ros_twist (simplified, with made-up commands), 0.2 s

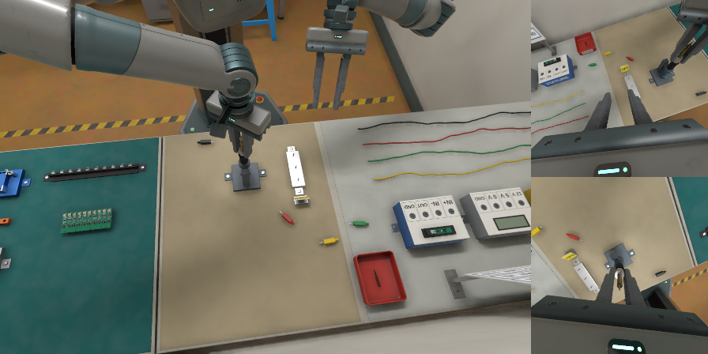R 508 -175 150, 0 0 -100, -86 -51 0, 20. L 524 53 208, 48 -32 -82, -56 -83 0, 40. Base. Camera 856 -319 777, -36 22 -90, 50 87 1

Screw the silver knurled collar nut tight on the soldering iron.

right_twist: {linear: {x: 0.000, y: 0.000, z: 0.000}, angular: {x: 0.00, y: 0.00, z: 1.92}}
right_gripper: {position: 0.030}
left_twist: {linear: {x: 0.000, y: 0.000, z: 0.000}, angular: {x: 0.00, y: 0.00, z: 0.00}}
left_gripper: {position: 0.040}
cmd_vel: {linear: {x: 0.000, y: 0.000}, angular: {z: 0.00}}
